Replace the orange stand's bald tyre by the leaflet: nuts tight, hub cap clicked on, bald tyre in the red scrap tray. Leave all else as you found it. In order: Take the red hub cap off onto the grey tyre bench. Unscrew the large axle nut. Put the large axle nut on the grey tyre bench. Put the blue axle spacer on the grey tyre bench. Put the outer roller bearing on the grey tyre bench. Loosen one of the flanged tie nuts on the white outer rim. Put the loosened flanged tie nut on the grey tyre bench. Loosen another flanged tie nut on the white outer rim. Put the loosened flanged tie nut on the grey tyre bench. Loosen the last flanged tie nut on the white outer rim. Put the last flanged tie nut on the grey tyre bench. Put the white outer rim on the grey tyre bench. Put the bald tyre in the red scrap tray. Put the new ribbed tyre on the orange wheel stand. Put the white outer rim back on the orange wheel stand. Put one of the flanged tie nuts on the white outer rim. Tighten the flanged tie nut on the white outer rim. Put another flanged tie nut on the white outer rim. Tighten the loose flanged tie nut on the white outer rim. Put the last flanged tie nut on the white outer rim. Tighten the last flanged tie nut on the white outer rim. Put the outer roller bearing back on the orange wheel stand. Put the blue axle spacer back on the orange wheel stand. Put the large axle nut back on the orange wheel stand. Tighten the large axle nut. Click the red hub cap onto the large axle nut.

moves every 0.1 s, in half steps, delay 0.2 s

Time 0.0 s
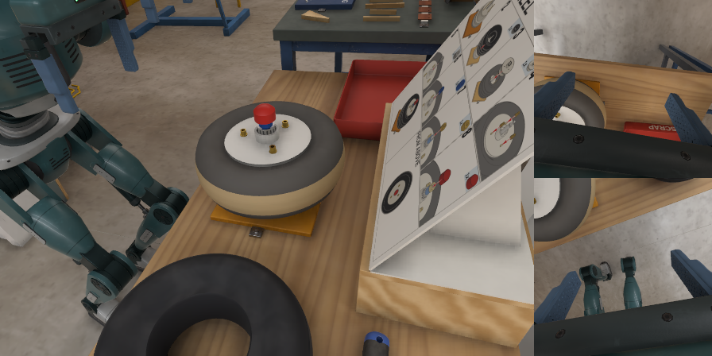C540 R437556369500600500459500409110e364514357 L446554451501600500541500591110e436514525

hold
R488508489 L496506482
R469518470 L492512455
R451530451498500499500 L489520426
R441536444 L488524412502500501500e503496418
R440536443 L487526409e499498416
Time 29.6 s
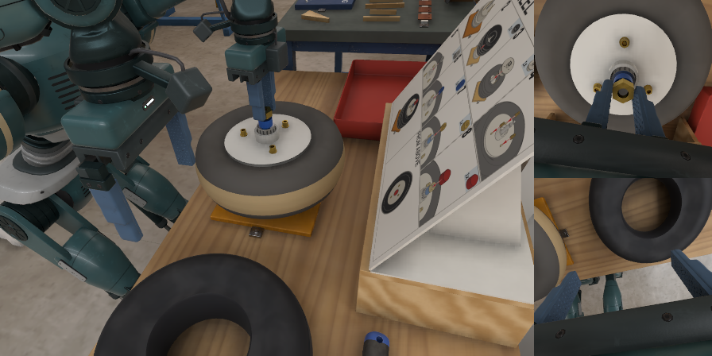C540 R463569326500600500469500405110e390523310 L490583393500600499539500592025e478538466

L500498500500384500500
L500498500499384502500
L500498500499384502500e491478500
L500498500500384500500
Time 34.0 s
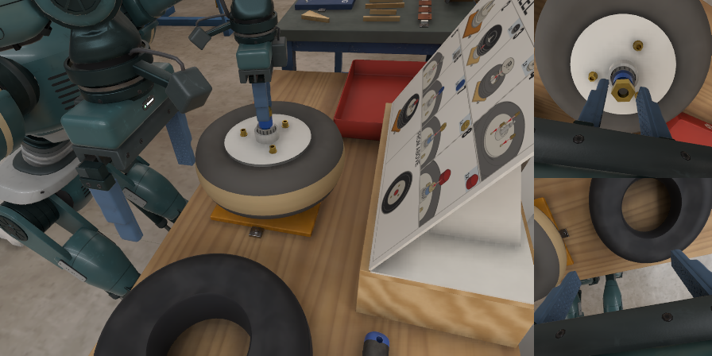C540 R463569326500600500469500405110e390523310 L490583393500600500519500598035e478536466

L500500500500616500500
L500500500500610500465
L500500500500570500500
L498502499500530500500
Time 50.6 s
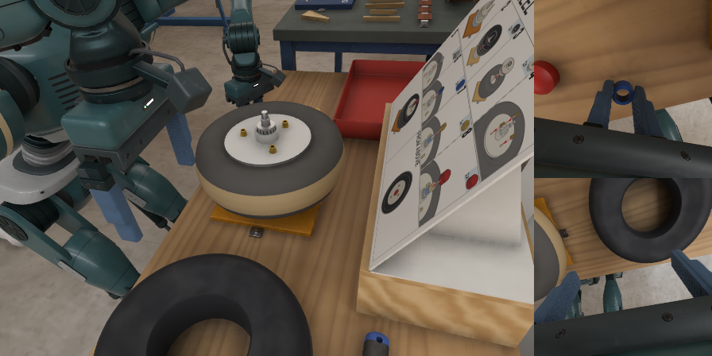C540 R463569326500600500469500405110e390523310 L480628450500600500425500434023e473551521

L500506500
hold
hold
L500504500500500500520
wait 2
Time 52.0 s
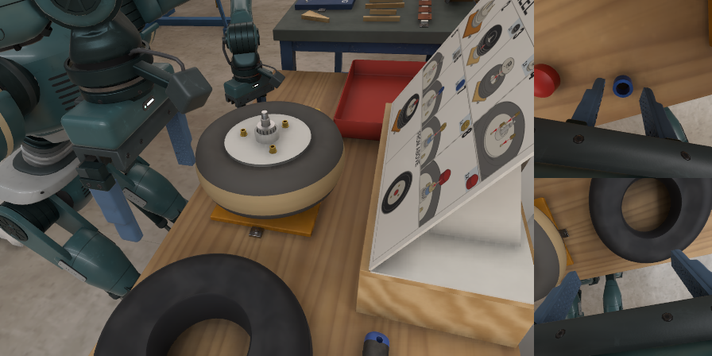C540 R463569326500600500469500405110e390523310 L480621450501600500421501439043e472549523

L504398484500526500500e493454492
L507404465500526500505e503452470
L510416442500526500500e515456447
L513432423500524500500e523464426
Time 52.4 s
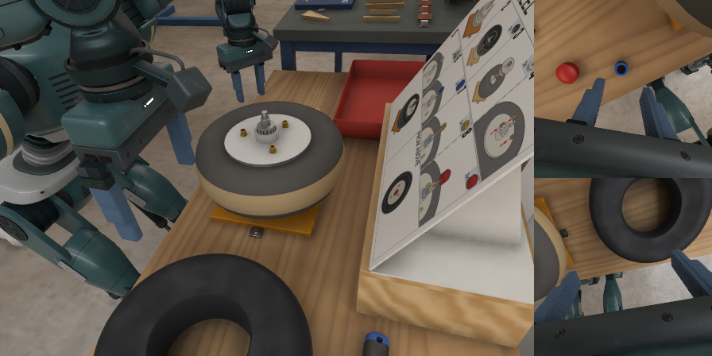C540 R463569327500600500469500405110e390523310 L481600447501600500411501454045e470539521

L516446411500524500500e525468414
L516456406500526500500e522472407
L515458404500526500500
L515458404500524500500
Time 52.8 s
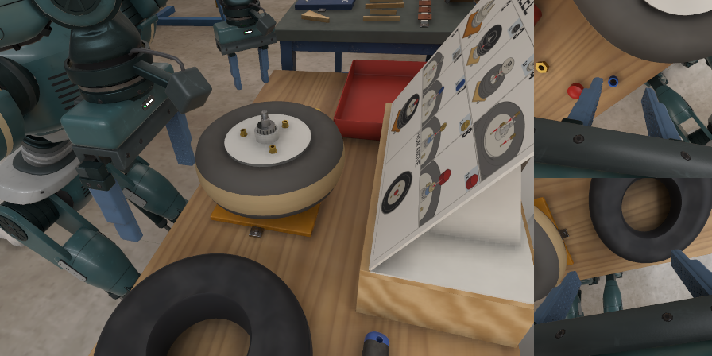C540 R463569326500600500469500405110e390523310 L483589432501600500405501469048e474534509

L515460404500524500500
L517460403498526499500
L517458403498526499500
L516476411498524499500
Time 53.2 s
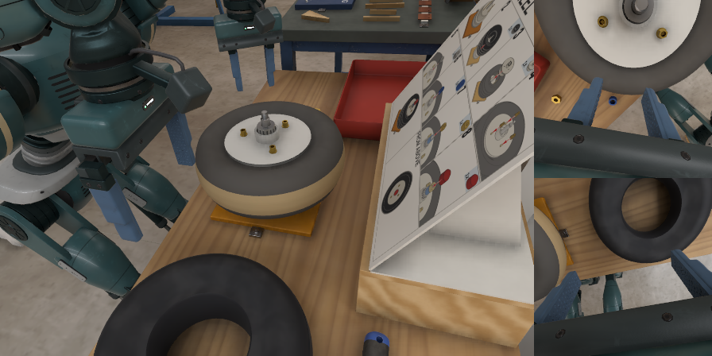C540 R463569326500600500469500405110e390523310 L487580411500600500401500487048e477530488

L513510423500524500500
L511542449500522500500
L506560476498518499500
L503560495498514499500
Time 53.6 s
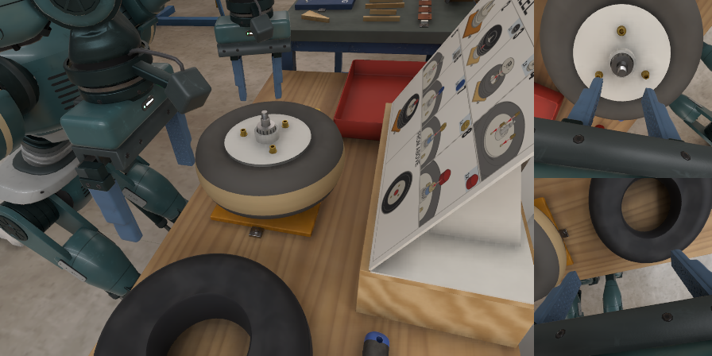C540 R463569326500600500469500405110e390523310 L490578394499600500400499505048e476530469

L501552503498510499500e508516506
L499536502
L500516500500502500500
hold
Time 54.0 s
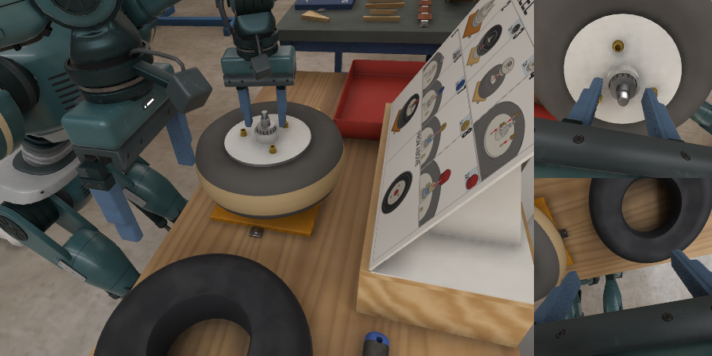C540 R463569326500600500469500405110e390523310 L490590393500600500401500515048e478536467

hold
L499500502500500500460
L500500500500500500460
L500500500500500500460
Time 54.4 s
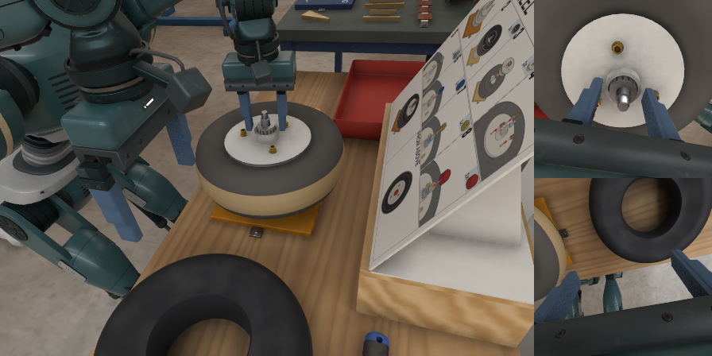C540 R463569326500600500469500405110e390523310 L490591393500600500401500515046e478536467

L500500500500500500463
hold
L500500500
hold
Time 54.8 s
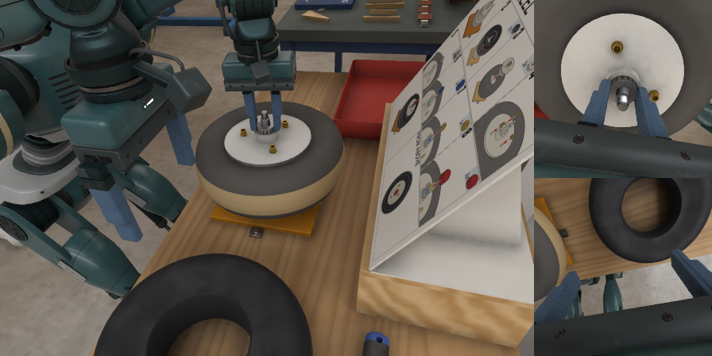C540 R463569326500600500469500405110e390523310 L490591393500600500401500515030e478536467

hold
L500482500500502500500
L500460500501506498500
L500444500499510497500
L500440504500514500500
L507446529500518500500
L516458556500522500500
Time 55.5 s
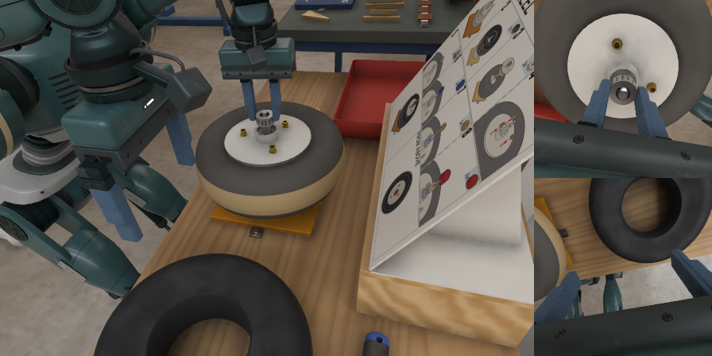C540 R463569326500600500469500405110e390523310 L490584393501600500402501519030e477533466

L523490580500524500500
L527522594500526500500
L527540598500526500500
L526540600502526501500
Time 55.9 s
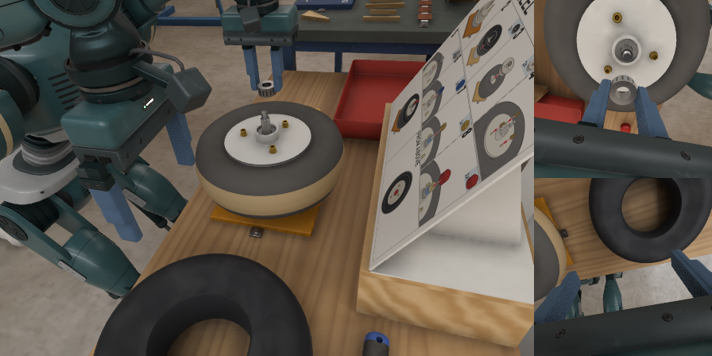C540 R463569326500600500469500405110e390523310 L493577405501600499407501535030e478533481

L526540600502526501500
L527540598502526501500e492528591
L527540598500524500500e486524586
L527540598500524500500
